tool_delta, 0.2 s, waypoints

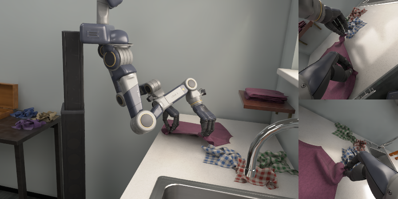R 290 457 1164, 0 100 0, 74 1 -68, 0, tips 16 38 125, 22 53 126, 8 50 125, -12 47 121, -28 49 109. L 129 490 1282, -1 100 0, -93 -1 37, 0, tips 19 -45 121, 23 -59 127, 5 -54 125, -12 -49 121, -28 -51 109. Base. Camera 1442, 1 25 97, 100 -5 0

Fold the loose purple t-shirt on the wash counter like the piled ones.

R494505499499500500500t504542476i497474487m497490494r500500500l500500500 L508500500500500500500t501471483i496526488m500511495r500500500l500500500 B500500500
